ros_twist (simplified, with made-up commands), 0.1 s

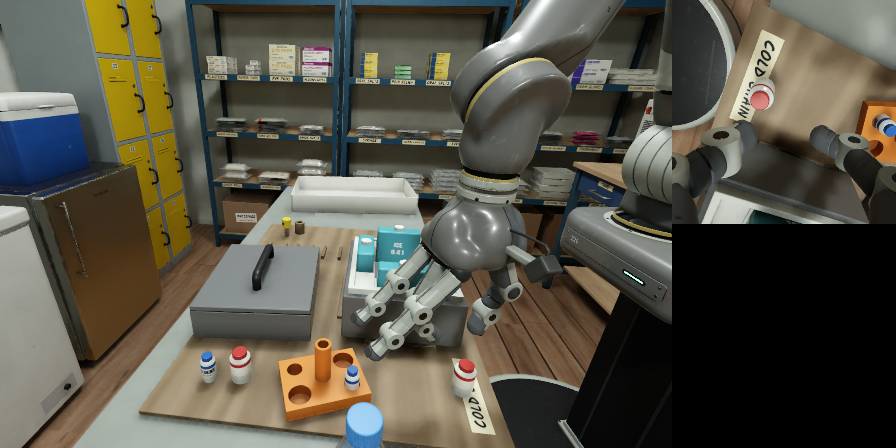R 443 148 127, 1 -1 -100, 97 23 1, 42, tips 0 -34 176, 30 124 157, 0 32 178, -30 121 160. Base. Camera 620 499 418, -4 -92 -39, -100 4 2

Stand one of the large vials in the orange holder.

twist: {linear: {x: -0.053, y: -0.004, z: -0.103}, angular: {x: 0.00, y: 0.00, z: 0.00}}
gripper: {position: 0.043}
thumb: {thumb_x: 0.000, thumb_y: 0.000, thumb_z: 0.000}
index: {index_x: 0.000, index_y: 0.000, index_z: 0.000}
middle: {middle_x: 0.000, middle_y: 0.000, middle_z: 0.000}
ring: {ring_x: 0.000, ring_y: 0.019, ring_z: -0.009}
cmd_vel: {linear: {x: 0.000, y: 0.000}, angular: {z: 0.00}}
